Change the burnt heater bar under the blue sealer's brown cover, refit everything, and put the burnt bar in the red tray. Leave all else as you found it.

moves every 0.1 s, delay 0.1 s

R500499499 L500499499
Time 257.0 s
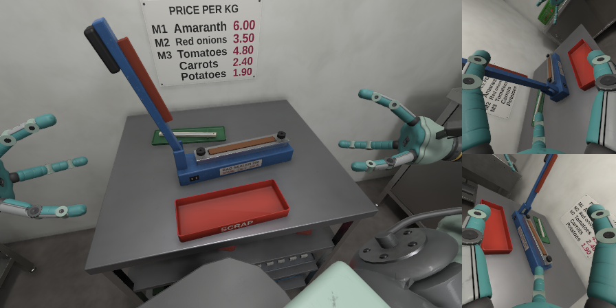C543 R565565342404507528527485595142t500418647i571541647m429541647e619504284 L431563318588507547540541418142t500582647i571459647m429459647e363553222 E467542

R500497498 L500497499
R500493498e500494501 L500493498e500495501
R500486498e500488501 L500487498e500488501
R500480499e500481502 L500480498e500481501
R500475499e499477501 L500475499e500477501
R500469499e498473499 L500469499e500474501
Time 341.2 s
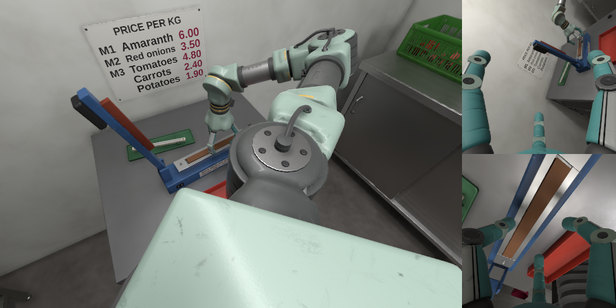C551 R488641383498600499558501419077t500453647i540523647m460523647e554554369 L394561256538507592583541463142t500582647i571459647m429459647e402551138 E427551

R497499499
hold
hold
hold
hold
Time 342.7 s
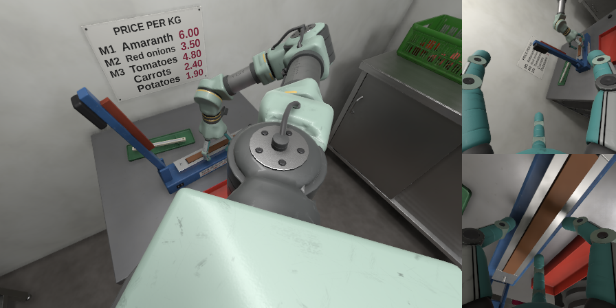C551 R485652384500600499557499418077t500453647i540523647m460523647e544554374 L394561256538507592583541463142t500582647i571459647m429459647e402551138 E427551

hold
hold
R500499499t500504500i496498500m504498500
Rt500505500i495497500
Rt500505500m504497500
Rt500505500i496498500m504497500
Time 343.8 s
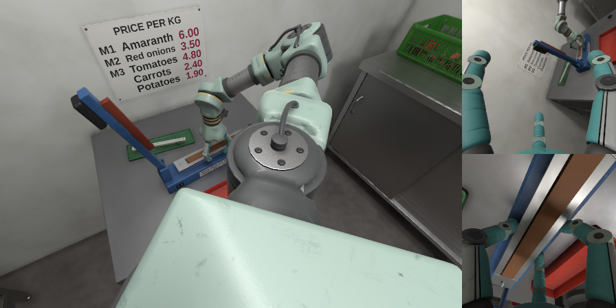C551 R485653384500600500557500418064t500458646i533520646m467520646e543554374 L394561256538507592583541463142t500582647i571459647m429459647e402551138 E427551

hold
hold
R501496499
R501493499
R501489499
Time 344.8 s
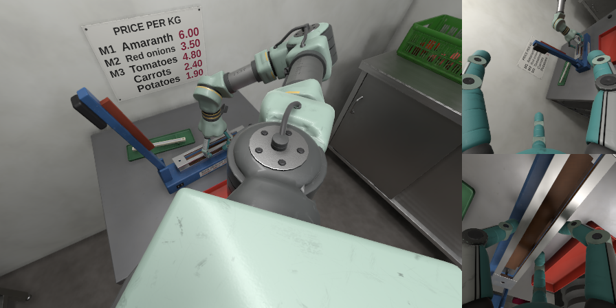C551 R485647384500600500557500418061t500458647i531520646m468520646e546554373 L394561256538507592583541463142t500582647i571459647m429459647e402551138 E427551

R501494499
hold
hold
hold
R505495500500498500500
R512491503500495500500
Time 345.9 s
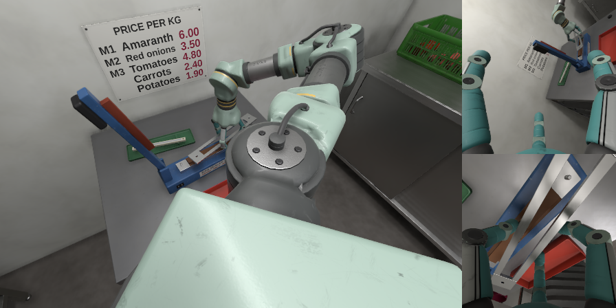C551 R500639390500600500577500436061t500458647i531520646m469520646e558552367 L394561256538507592583541463142t500582647i571459647m429459647e402551138 E427551

R570490525500450500500e526468480
R568501525500448500500e513469488
R564510525500449500500e503475495
R559526522500451500500e498493501
R553540519500454500500e495512505
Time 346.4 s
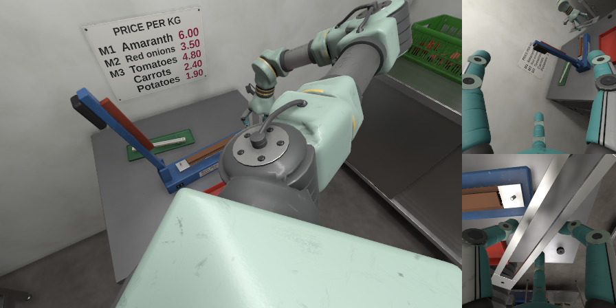C551 R530639401500600499600500507061t500458647i531520646m469520646e569540359 L393561256538507592583541463142t500582647i571459647m429459647e402551138 E427551

R540547514501461500500e493525508
R528547509501470500500
R515536505501480500500
R508524502500488500500
R503512500
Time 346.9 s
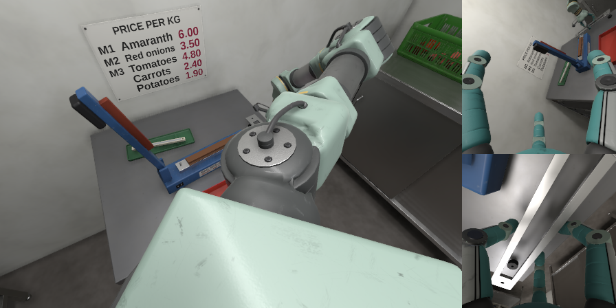C551 R545659407501600499584500554061t500458647i531520646m469520646e565548362 L393560256538507592583541463142t500582647i571459647m429459647e401550138 E427551

R501504499500498500500
hold
hold
R501500498
R500503498
R500508499501500501500
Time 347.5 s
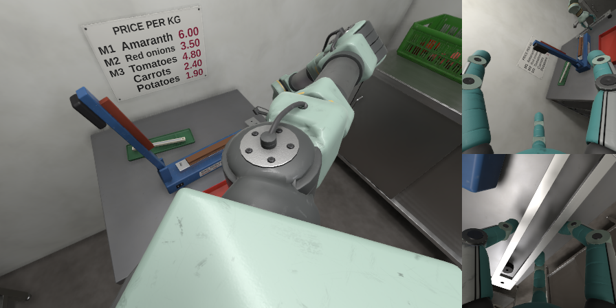C551 R545661407501600499582500557061t500458647i531520646m469519646e564551364 L393560256538507592583541463142t500582647i571459647m429459647e402551138 E427551

R500511499
R501510499
R500507499
Rt500503499i501499500m500499500
Rt500499500i505501501m495502501
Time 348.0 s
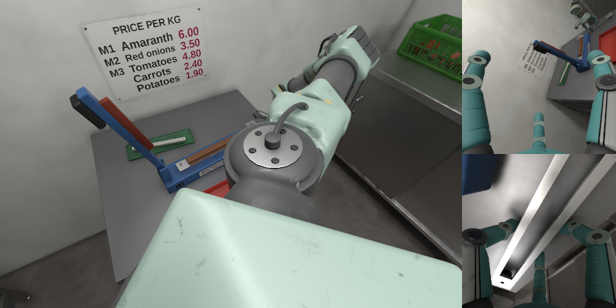C551 R545666407500600500582500557061t500458647i531520646m469519646e562553365 L393560256538507592583541463142t500582647i571459647m429459647e402551138 E427551

R501497499t500496500i509503501m492503501
Rt500496500m492503500
Rt500496500i507503500m494502500
Rt500498500i503501500m498501500
Ri501501500
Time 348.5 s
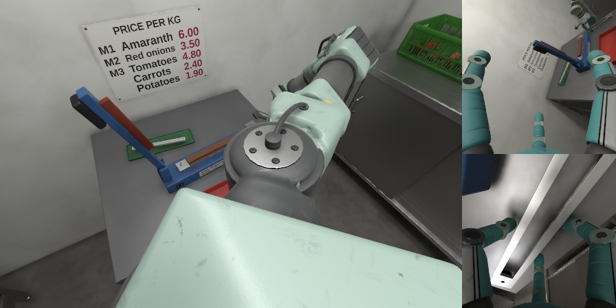C551 R545666407500600500582500557075t500454646i539522647m461523646e562553365 L393560256538507592583541463142t500582647i571459647m429459647e402551138 E427551

hold
Rt500501500
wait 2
R501495499
R501490499
R501483498
R500478498
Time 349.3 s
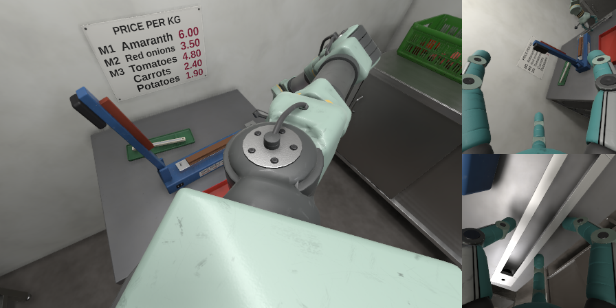C551 R545664407500600500582500557076t500454647i540523647m460523647e563553364 L394560256538507592583541463142t500582647i571459647m429459647e402550138 E427551

R500478498
R500483499
R501490499
hold
hold
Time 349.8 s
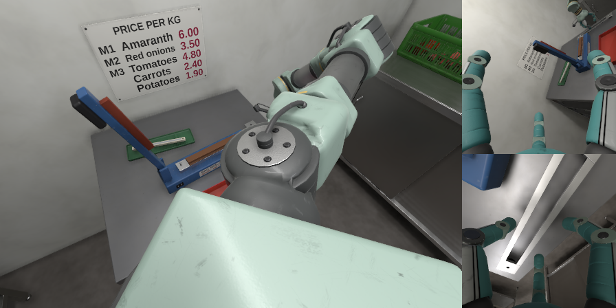C551 R545657407500600500582500557076t500454647i540523647m460523647e565548363 L393560256538507592583541463142t500582647i571459647m429459647e402551138 E427551

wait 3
R501498499501499500500t500494501i504502501m495503501
Rt500484503i514508503m485509503
Rt500473502i524514501m475514501
Rt500469499i526515499m474515499
Rt500480497
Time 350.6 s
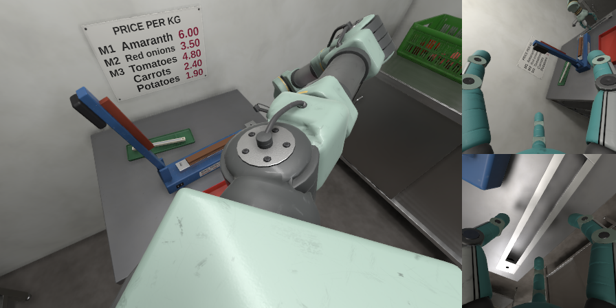C551 R545657407500600500582500558117t500433650i557533649m442533649e566548362 L393560256538507592583541463142t500582647i571459647m429459647e402551138 E427551

Rt500490498i509505498m491505498
Rt500497499
hold
R500498498t500506500i497498500m503498500
R498494497t500513500i490494500m510494500
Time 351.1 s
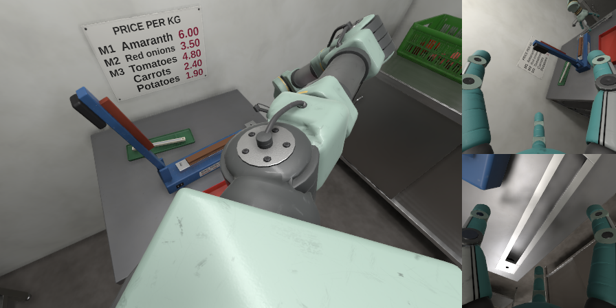C551 R545657407500600500582500558142t500417647i570541647m429541647e566548362 L393560256538507592583541463142t500582647i571459647m429459647e402551138 E427551

R494488496502500502500i491495499
R489479494509500506500t500509499i492495499m509495499e520488484
R483471491516501511500t500506499i492495499m508495499e532483472
R479466488522501515500t500505500i490494500m509495500e540483462
R476467486525501518500t500505500i490494500m510494500e541495458
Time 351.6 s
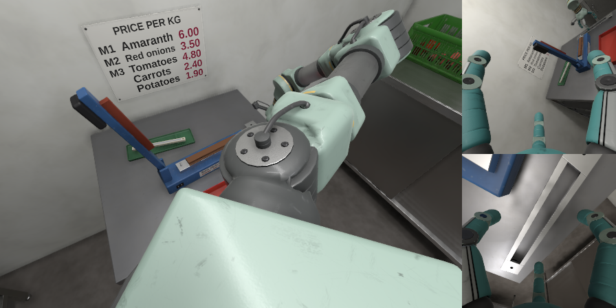C551 R541652406494599510582499558118t500433647i558533647m442533647e572544357 L394560256538507592583541463142t500582647i571459647m429459647e402551138 E427551

R468467484524505520500t500506500i490494500m510494500e543514452
R460469483519513521500t500508500i490494500m510495500e540535453
R453474483507527522500t500508500i490494500m510494500e526551464
R451478484494539523500t500508500i490494496m510494497
R453485485483546521500t500508500i489494492m510494493
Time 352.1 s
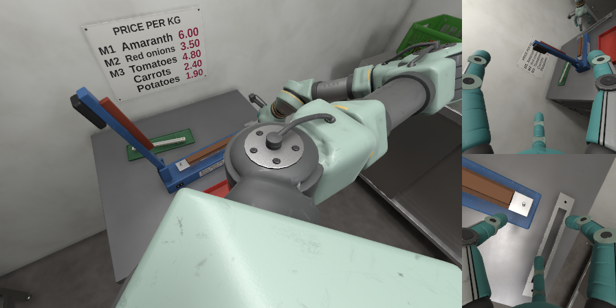C551 R525637400471586542589508545088t500443647i543524647m457525647e589552338 L393561256538507592583541463142t500582647i571459647m429459647e401551139 E427551

R457493486478546516500t500509500i489494488m510494489
R462498488474544509500t500510499i490495490m511494489
R467501489472541503500t500512493i496498494m504498494e463508545
R469504491472538498500t500512489i497498497m504498496e454502550
R470507491473536494500t500512488e450498549
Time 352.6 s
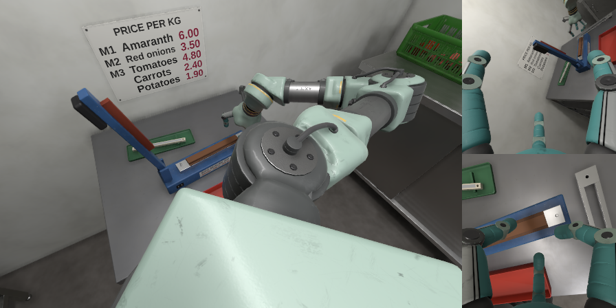C551 R504635393481594528589529464053t500460643i527516634m472516634e577565352 L393561256538507592583541463142t500582647i571459647m429459647e402551138 E427551

R469510490476535492500t500508496i498499498m502499498e444496547
R471513490480533491500t500500503i495497498m505497498e446490541
R477513492487525493500t500497502i499500500m501500500e455488531
R485511494493516496500t500501496i501501501e469488520
R493506496497508499500t500501497i501500500m500501500e485495509
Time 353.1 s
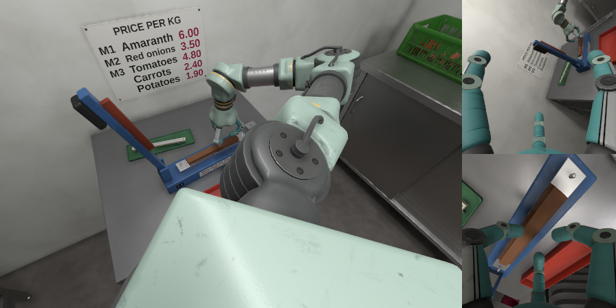C551 R493640389499600503563503422043t500466638i524514632m476514632e558562366 L394561256538507592583541463142t500582647i571459647m429459647e402551138 E427551

Rt500503498i497498499m503498499e493498504
Rt500500499i500499500m499500500
Rt500502498i501501501
hold
R501499499
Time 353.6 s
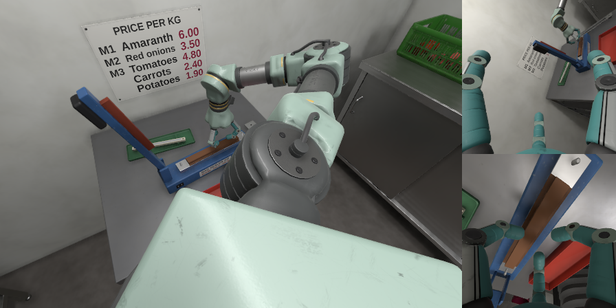C551 R491642389500600500557500418042t500469633i524514632m476514632e555561368 L394560256538507592583541463142t500582647i571459647m429459647e402551138 E427551

R501502499
R501505499
R501511499i501500500e492493505
R501516499e488490507
R502520499e486489508
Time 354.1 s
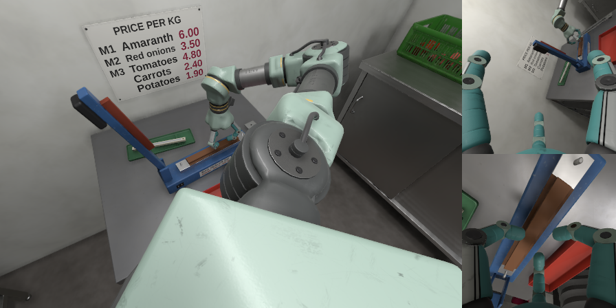C551 R491644389500600500557500418043t500470633i525515633m475515632e554560369 L394560256538507592583541463142t500582647i571459647m429459647e402551138 E427551

R501520499e485491508
R501516499e486494507
R500510499e489496505
R500504499
hold
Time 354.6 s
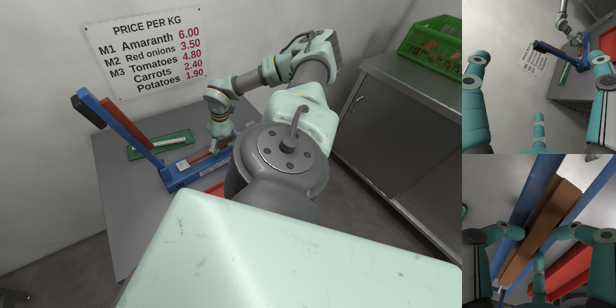C551 R491653389500600500557500418044t500470633i526515633m475515632e549557372 L394561256538507592583541463142t500582647i571459647m429459647e402551138 E427551

hold
Rt500505500i496498500m503498500
Rt500506500m504498500
Ri496498500
Rt500499500i496498500m504498500
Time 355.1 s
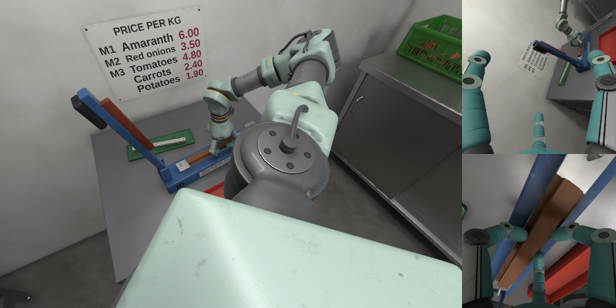C551 R491654389500600500557500418036t500474633i523513632m477513632e548557372 L394561256538507592583541463142t500582647i571459647m429459647e402551138 E427551

Ri496498500m504498500
Ri496498500m499500500
Rt500502499i499499499m501499499
Rt500504499i497498498m503498498
hold
Rt500504498i497498498m504497498
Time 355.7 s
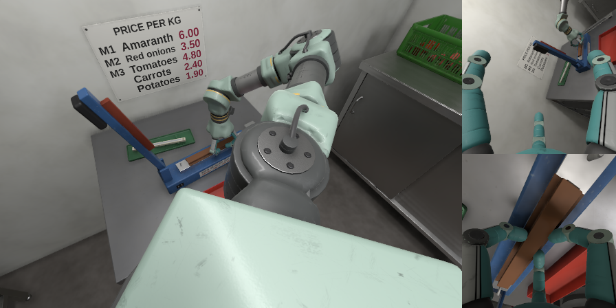C551 R491654389500600500557500418032t500474632i519512632m480512632e548557372 L394561256538507592583541463142t500582647i571459647m429459647e402551138 E427551

Rt500504499
Ri497497499
Rt500504499
hold
R501497498
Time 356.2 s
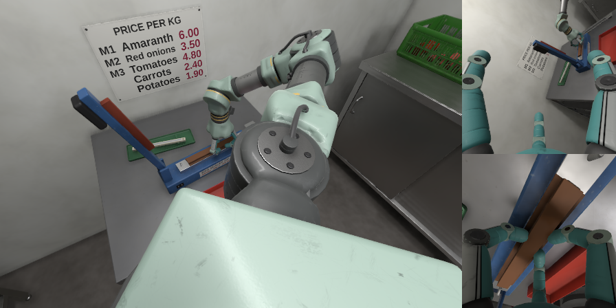C551 R491654389500600500557500418029t500475632i518511632m482511631e548557372 L394561256538507592583541463142t500582647i571459647m429459647e402551138 E427551

R501490498e500495501
R501481499e504493499
R501475502500499500500
R501474508500498500500
R502477522500495500500
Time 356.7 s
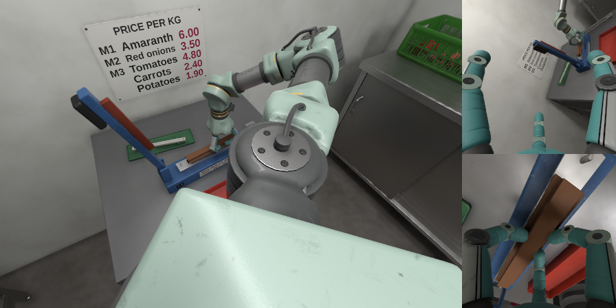C551 R491649389500600500558500418029t500475633i518511632m482511631e550555371 L394561256538507592583541463142t500582647i571459647m429459647e402551138 E427551

R504481537500493500500
R506491552500490500500
R506502560500488500500
R506515562500487500500
R506523560501486500500
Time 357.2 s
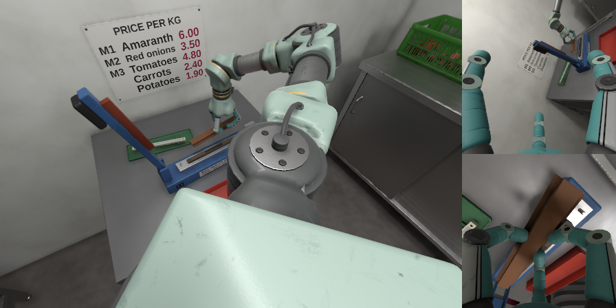C551 R493643407500600499567500426029t500475633i518511632m482511631e547554373 L394561256538507592583541463142t500582647i571459647m429459647e402551138 E427551

R506530554501487500500t500504498i499496499m502497500
R506534547502488500500
R505535536502491500500
R503533525502493500500
R502526514
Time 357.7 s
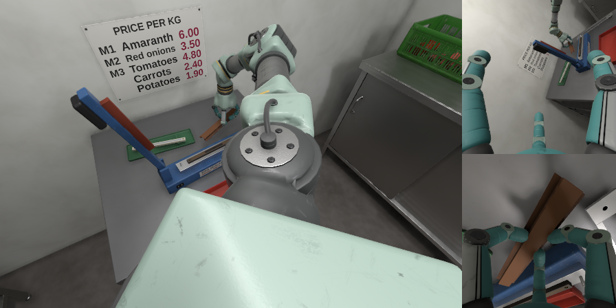C551 R495659431500600499580499441029t500475633i518511632m482511632e518562378 L394561256538507592583541463142t500582647i571459647m429459647e402551137 E427551

R501517506501497501500
R501508501
hold
R501499499501500500500
hold
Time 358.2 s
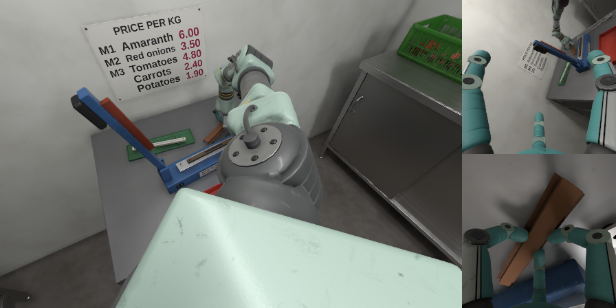C551 R495666434500600500583500444029t500475633i518511632m482511632e513568377 L394561256538507592583541463142t500582647i571459647m429459647e402551137 E427551

hold
hold
hold
R500497497
hold
hold
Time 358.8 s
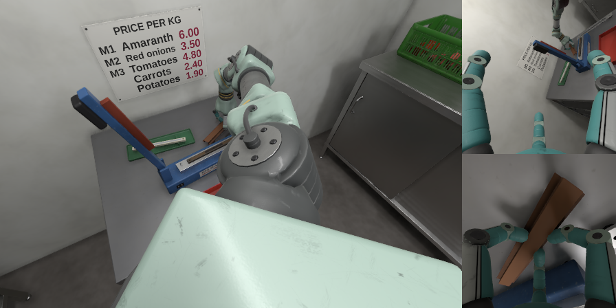C551 R495666434500600500583500444029t500475633i518511632m482511632e513568377 L394561256538507592583541463142t500582647i571459647m429459647e402551138 E427551

hold
R501500498m500497499
R501503498499501500500
R501507499498501501500
R500510499498502501500
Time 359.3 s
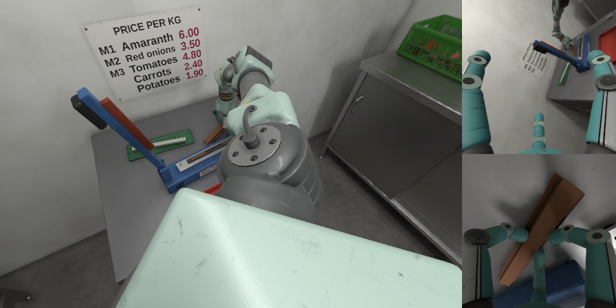C551 R495667434500600500582500443029t500475633i518511632m482511632e513569377 L394561256538507592583541463142t500582647i571459647m429459647e402551138 E427551

R501510498498501501500
R501507497t500503498i499497499m501498499
Rt500501500i500499500m500499500
R501499498t500499500i501500500m499500500
Rt500498500i502501500m498501500
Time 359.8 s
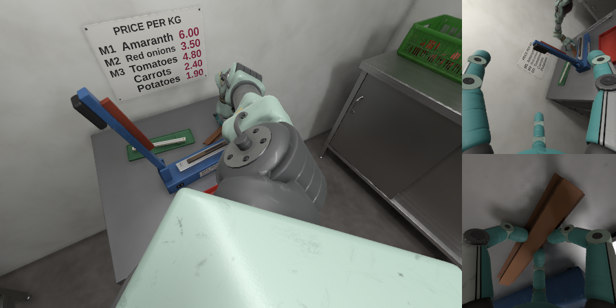C551 R495671434499600497582499442030t500474633i518511632m481511633e508578375 L394561256538507592583541463142t500582647i571459647m429459647e402551137 E427551

Rt500498500i502501500m498501500
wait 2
Rt500501500i502501500m498501500
hold
Rt500502500
hold
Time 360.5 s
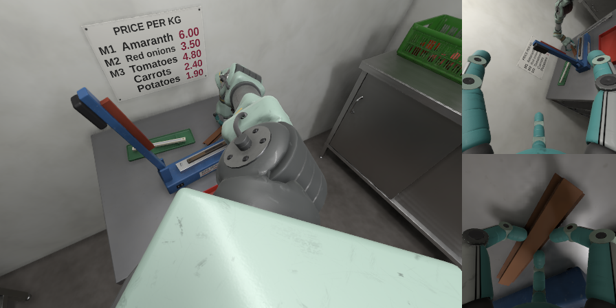C551 R495671434499600497582499442036t500474633i522513632m478513633e507578375 L394561256538507592583541463142t500582647i571459647m429459647e402551138 E427551

hold
R500488498
R501479498501500500500t500501500m501499500
R501471497503501501500t500503498i497498498m504498498
R501471493506502501500t500504498i495497498m505497497
R500473489510503502500t500504498
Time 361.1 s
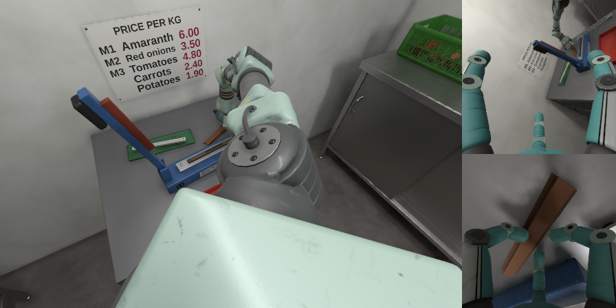C551 R496663434499600501581502441030t500476632i520512631m481512631e516564378 L394561256538507592583541463142t500582647i571459647m429459647e402551137 E427551

R498476485514503503500t500500501i500500501m500500501
R496478483516503504500i503501502m497501502
R495479481518503505500
R494480479520504505500i502501501e542489489 Le498500502
R493480477521504506500
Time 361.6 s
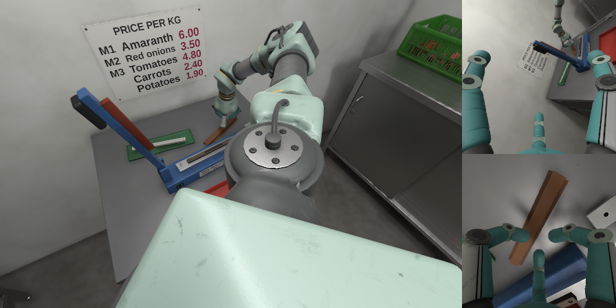C551 R494654428494596526577521440031t500476633i521512633m479512632e540554375 L394561256538507592583541463142t500582647i571459647m429459647e402551138 E427551

R490479469520505507500
R487478459518507507500
R483477449513509507500
R481478443505510506500
R481482444494510503500
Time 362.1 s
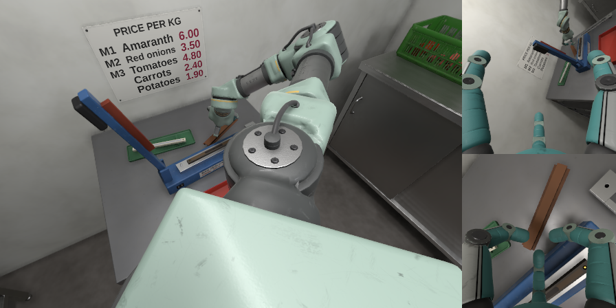C551 R488646412489587549568542440032t500476633i521512633m479512632e550553371 L394562256538507592583541463142t500582647i571459647m429459647e402552138 E427551

R483487449482509499500
R485492456473507496500
R486495461469506495500
R487497464470505495500
R487500464474505495500
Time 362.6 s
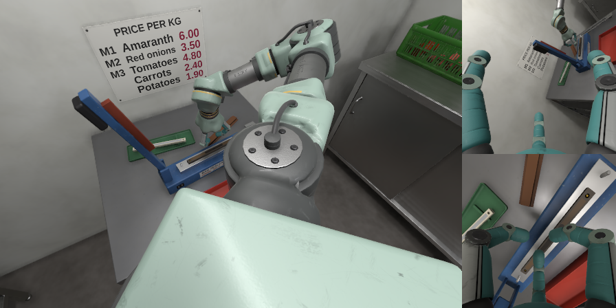C551 R481642391497598520560518422032t500476633i521512633m479512632e547552373 L394562256538507592583541463142t500582647i571459647m429459647e402551138 E427551

R489502469481504496500
R492503477489502498500
R497503486
hold
hold
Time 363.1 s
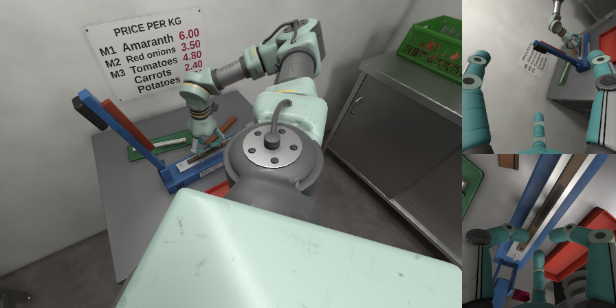C551 R478644379502600498557497418032t500476633i521512633m479512632e540553375 L394562256538507592583541463142t500582647i571459647m429459647e402551138 E427551

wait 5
R500499499
hold
hold
hold
R501501499
R501504499
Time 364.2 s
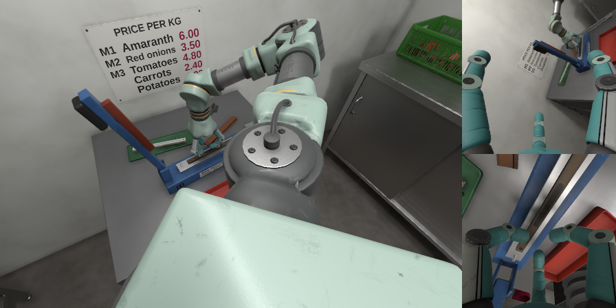C551 R478644379502600498557497418032t500476633i521512633m479512632e540553375 L394561256538507592583541463142t500582647i571459647m429459647e402551138 E427551

R501511499500501500500
R500517499
R500520500
R501520499
R501516499
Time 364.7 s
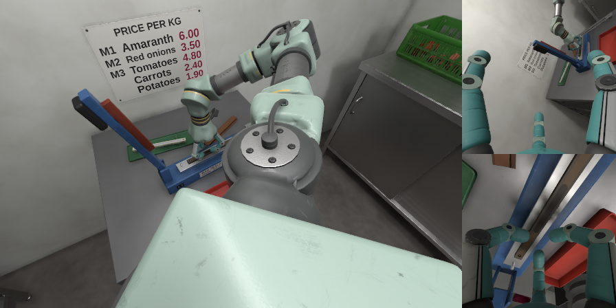C551 R478650379502600498557497418032t500476633i521512633m479512632e537554376 L394561256538507592583541463142t500582647i571459647m429459647e402551138 E427551

R501510498500500500500
R501504499
hold
hold
Rt500505500i496498500m503498500
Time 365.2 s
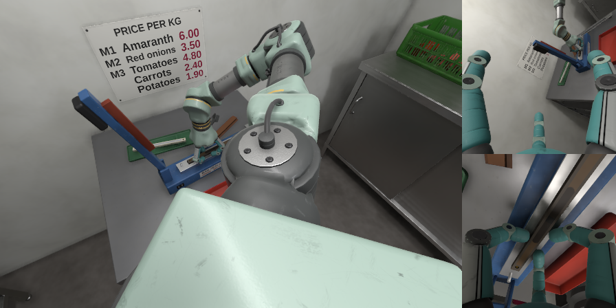C551 R478655379502600497557497418032t500476632i521512633m479512632e534555377 L394561256538507592583541463142t500582647i571459647m429459647e402551138 E427551

Rm504498500
Rt500505500i496497500m504498500
Rt500498500i496497500m504498500
R501499498t500499500i499500500m501500500
Rt500501499i497498498m503498498
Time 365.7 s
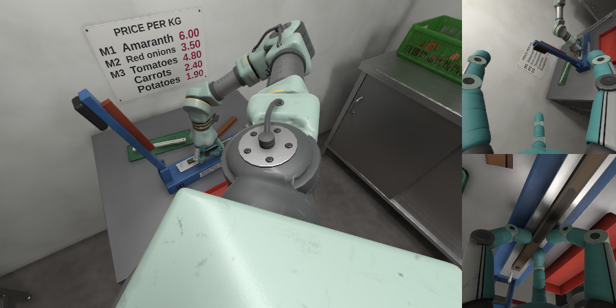C551 R478655379502600497557497418023t500479633i516510633m483510633e534555377 L394562256538507592583541463142t500582647i571459647m429459647e402551138 E427551

Rt500505497i495497495m505497496
Rt500506497i493496495m507496496
hold
Rt500506497i495496497m505496497
Rt500507497i496496498
